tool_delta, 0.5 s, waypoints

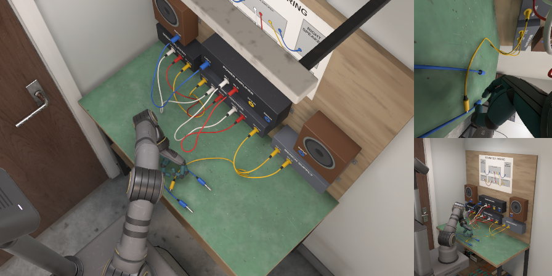R -110 1555 506, -13 73 -67, 98 0 -19, 9, tips 15 24 90, 15 55 91, 6 37 63. Base. Camera 1593, 0 92 39, 100 0 0

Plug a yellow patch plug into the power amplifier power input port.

R524501528500501500501t500499501i500500500m500500500 B500500500
